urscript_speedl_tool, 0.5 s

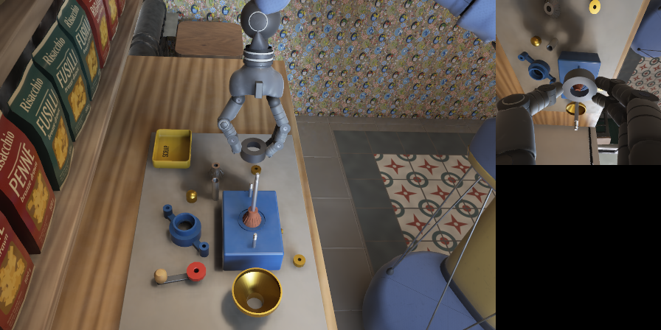R 55 624 662, 2 94 -33, 100 0 6, 49, tips 0 -36 176, 15 36 177, -15 35 178. Camera 843, 5 72 69, 100 -7 0

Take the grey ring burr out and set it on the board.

speedl(in_tool([0.149, -0.001, 0.178, 0.00, 0.00, 0.00]), a=5)
rq_move(198)
set_thumb([0.000, 0.000, 0.000])
set_index([0.000, 0.000, 0.000])
set_middle([0.000, 0.000, 0.000])
